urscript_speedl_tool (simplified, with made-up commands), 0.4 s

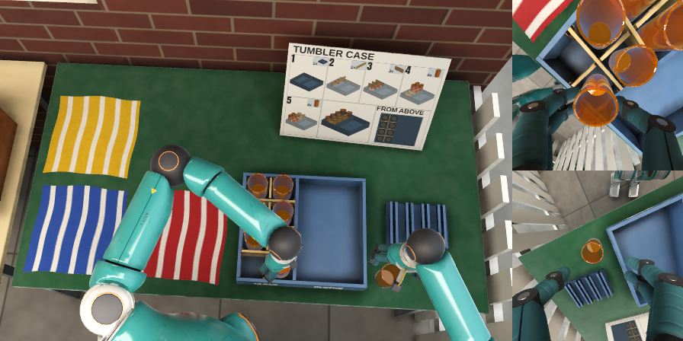R 322 1271 211, 0 100 0, -91 0 42, 79, tips 0 -49 145, 12 47 147, -12 47 147. L 51 1346 232, 0 100 0, 75 0 66, 46, tips 0 32 145, 12 -32 146, -12 -32 146. Base. Camera 1461, -1 94 34, 100 1 0

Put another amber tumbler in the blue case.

right: speedl(in_tool([0.000, 0.000, 0.000, 0.00, 0.00, 0.00]), a=5)
right: rq_move(94)
right: set_thumb([0.000, 0.000, 0.000])
right: set_index([0.000, 0.000, 0.000])
right: set_middle([0.000, 0.000, 0.000])
left: speedl(in_tool([0.000, 0.000, 0.025, 0.00, 0.00, 0.00]), a=5)
left: rq_move(192)
left: set_thumb([0.000, 0.000, 0.000])
left: set_index([0.000, 0.000, 0.000])
left: set_middle([0.000, 0.000, 0.000])
set_base([0.000, 0.000, 0.000])
